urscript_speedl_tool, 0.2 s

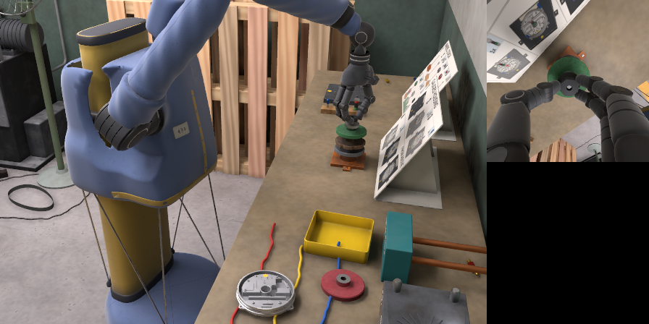R 354 653 1548, -1 100 0, -89 -1 -46, 25, tips 0 -24 175, 15 23 177, -15 24 178. Base. Camera 820, 0 47 88, 100 1 0

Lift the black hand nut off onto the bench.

speedl(in_tool([-0.005, 0.001, -0.001, 0.01, -0.02, -1.92]), a=5)
rq_move(238)
set_thumb([0.000, 0.000, 0.000])
set_index([0.000, 0.000, 0.000])
set_middle([0.000, 0.000, 0.000])
set_base([0.000, 0.000, 0.00])
